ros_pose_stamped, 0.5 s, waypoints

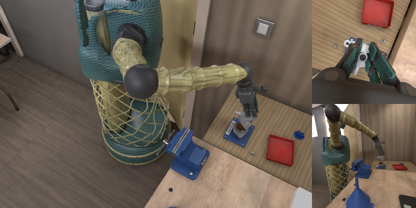R 711 -375 172, 39 -8 -92, -22 -97 -1, 18. Base. Camera 468 -1265 1199, -15 62 -77, 97 23 0
pose: {position: {x: 0.7115, y: -0.3751, z: 0.1722}, orientation: {x: 0.973, y: -0.111, z: 0.203, w: 0.021}}
gripper: {position: 0.0180}
base: {forward: 0.0000, left: 0.0000, turn_left: 0.000}

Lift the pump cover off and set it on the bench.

pose: {position: {x: 0.8041, y: -0.3104, z: 0.1653}, orientation: {x: 0.973, y: -0.110, z: 0.204, w: 0.021}}
gripper: {position: 0.0000}
